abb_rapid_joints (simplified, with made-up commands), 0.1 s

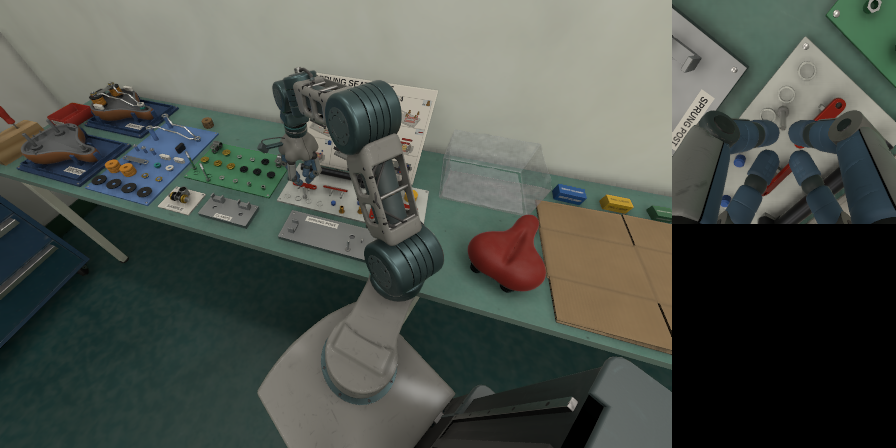R joints 69 -61 29 84 0 67 55, 553 -215 882, 0 0 -100, 46 -89 0, 20, tips 0 -19 158, 19 0 157, 0 20 157, -20 0 158. Torso joints 501. Camera -3 115 1466, 47 -39 -79, -64 -77 0
MoveAbsJ [69.0,-61.2,29.4,83.8,0.0,66.8,55.0], v10, fine, tool0;
g_MoveTo 20.2;
Set_thumb [0.0,-19.2,157.7];
Set_index [19.0,0.0,157.4];
Set_middle [0.0,20.0,157.4];
Set_ring [-19.7,0.0,157.8];
Set_torso [500.8];

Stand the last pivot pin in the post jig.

MoveAbsJ [69.4,-61.7,29.8,84.8,0.1,65.3,55.0], v40, fine, tool0;
g_MoveTo 20.4;
Set_index [19.0,0.0,158.1];
Set_middle [0.0,19.9,157.4];
Set_ring [-20.0,0.0,156.9];
